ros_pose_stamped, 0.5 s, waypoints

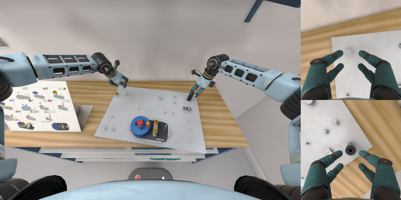R 574 -297 109, 7 8 -99, 70 -71 -1, 37, tips 19 -27 131, 19 27 131, -19 27 131, -19 -27 131. L 615 189 145, 41 -11 -91, -26 -96 0, 35, tips 18 26 131, 19 -26 131, -19 -26 131, -19 26 131. Base. Head 0 52. Camera 130 0 587, 62 0 -78, 0 -100 0
right_pose: {position: {x: 0.5739, y: -0.2970, z: 0.1089}, orientation: {x: -0.923, y: -0.380, z: -0.047, w: 0.023}}
right_gripper: {position: 0.0373}
right_thumb: {thumb_x: 0.0187, thumb_y: -0.0266, thumb_z: 0.1308}
right_index: {index_x: 0.0186, index_y: 0.0269, index_z: 0.1308}
right_middle: {middle_x: -0.0186, middle_y: 0.0268, middle_z: 0.1308}
right_ring: {ring_x: -0.0186, ring_y: -0.0268, ring_z: 0.1311}
left_pose: {position: {x: 0.6155, y: 0.1889, z: 0.1445}, orientation: {x: 0.968, y: -0.130, z: 0.215, w: 0.027}}
left_gripper: {position: 0.0353}
left_thumb: {thumb_x: 0.0185, thumb_y: 0.0258, thumb_z: 0.1309}
left_index: {index_x: 0.0186, index_y: -0.0257, index_z: 0.1309}
left_middle: {middle_x: -0.0186, middle_y: -0.0258, middle_z: 0.1311}
left_ring: {ring_x: -0.0186, ring_y: 0.0258, ring_z: 0.1311}
base: {forward: 0.0000, left: 0.0000, turn_left: 0.000}
head: {pan: 0.001, tilt: 0.899}

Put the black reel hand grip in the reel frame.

right_pose: {position: {x: 0.5755, y: -0.2953, z: 0.0825}, orientation: {x: -0.924, y: -0.380, z: -0.045, w: 0.020}}
right_gripper: {position: 0.0374}
right_thumb: {thumb_x: 0.0187, thumb_y: -0.0267, thumb_z: 0.1308}
right_index: {index_x: 0.0186, index_y: 0.0270, index_z: 0.1308}
right_middle: {middle_x: -0.0186, middle_y: 0.0275, middle_z: 0.1316}
right_ring: {ring_x: -0.0186, ring_y: -0.0266, ring_z: 0.1311}
left_pose: {position: {x: 0.6156, y: 0.1889, z: 0.1444}, orientation: {x: 0.968, y: -0.130, z: 0.215, w: 0.027}}
left_thumb: {thumb_x: 0.0185, thumb_y: 0.0257, thumb_z: 0.1309}
left_index: {index_x: 0.0186, index_y: -0.0255, index_z: 0.1309}
left_middle: {middle_x: -0.0186, middle_y: -0.0262, middle_z: 0.1309}
left_ring: {ring_x: -0.0186, ring_y: 0.0265, ring_z: 0.1309}
